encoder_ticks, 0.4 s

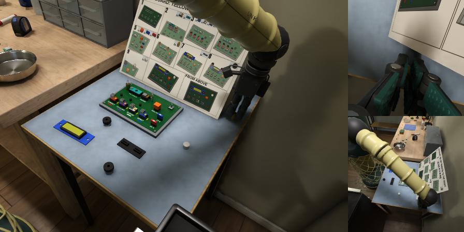R joints 114 9 0 54 -1 -62 65, 979 -339 39, -3 5 -100, 95 30 -1, 7. Torso joints 555. Base. Camera 474 -585 494, 50 52 -70, 77 -63 9
3347,2152,2052,2663,2033,1345,2785,7,555,0,0,2048

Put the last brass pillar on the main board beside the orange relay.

3398,2148,2044,2659,2035,1289,2787,0,555,0,0,2048
